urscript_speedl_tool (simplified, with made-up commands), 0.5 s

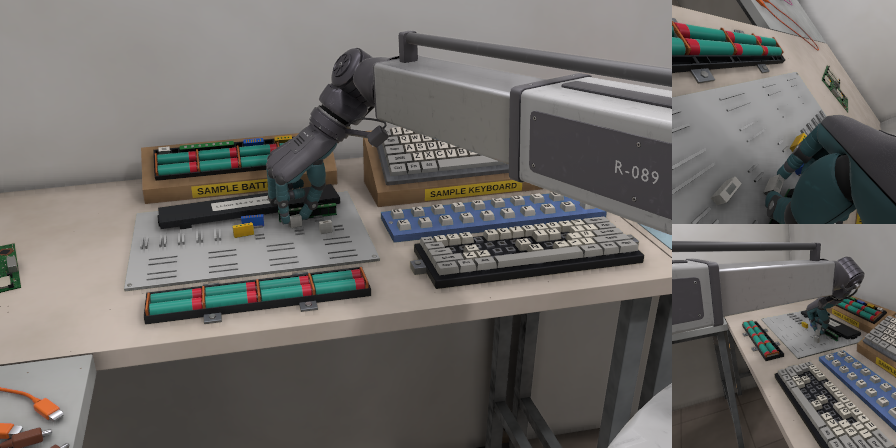R -79 480 1006, -6 99 13, -90 0 -44, 1, tips 15 35 122, 15 65 122, 6 36 86, -9 32 78, -18 32 70. Base. Camera 494, -2 44 90, 100 4 0

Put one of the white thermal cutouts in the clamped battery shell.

speedl(in_tool([-0.004, 0.002, -0.030, 0.00, 0.00, 0.00]), a=5)
rq_move(255)
set_thumb([0.000, 0.008, -0.002])
set_index([0.003, -0.011, -0.002])
set_middle([0.000, -0.004, -0.011])
set_ring([0.000, -0.002, -0.008])
set_little([0.003, -0.003, -0.013])
set_base([0.000, 0.000, 0.000])
